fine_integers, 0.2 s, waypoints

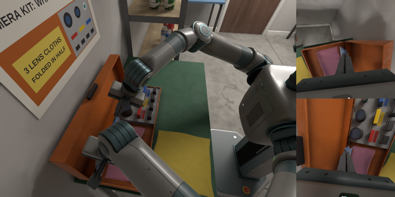R 742 152 948, 42 2 -91, -91 0 -42, 3. L 743 365 945, 43 -3 -90, 90 0 43, 2. Base. Camera 535 512 1503, 12 -64 -76, -99 -17 -2
74215,15246,94760,-19748,19726,-4107,255,74324,36452,94509,19772,19533,4080,248,0,0,0

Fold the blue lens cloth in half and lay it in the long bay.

73864,15221,94141,-19754,19661,-4083,320,73984,36462,93963,19729,19578,4089,318,5,3,3
